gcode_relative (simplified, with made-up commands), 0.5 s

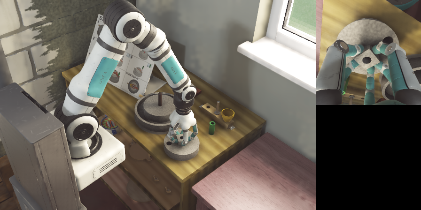R 460 -101 56, 0 0 -100, 55 84 0, 31, tips 0 -28 146, 24 -8 147, 7 20 145, -7 20 144, -24 -7 147. Base. Camera -381 -832 1199, 53 54 -66, 72 -70 0

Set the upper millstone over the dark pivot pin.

G91 G1 X-9.1 Y19.0 Z94.4 A-0.2 B-0.1 C-13.9 S16.0
M100 (middle) 5.1 -2.0 -0.2
M100 (ring) -3.6 -2.0 0.2
M100 (little) 0.3 0.1 -0.3
